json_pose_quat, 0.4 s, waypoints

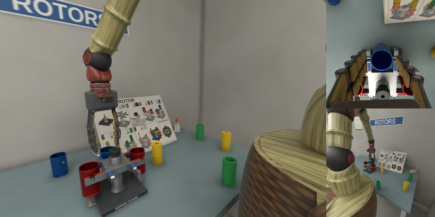R 481 396 144, 0 0 -100, 27 -96 0, 63. Base. Camera -45 396 349, 91 -38 -18, -39 -92 -2
{"arm": {"position": [0.481, 0.396, 0.144], "rotation": [0.000, -0.991, -0.137, -0.002], "gripper": 0.063}, "base": [0.000, 0.000, 0.000]}

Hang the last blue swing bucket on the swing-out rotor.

{"arm": {"position": [0.561, 0.515, 0.151], "rotation": [0.000, -0.971, -0.241, -0.001], "gripper": 0.070}}
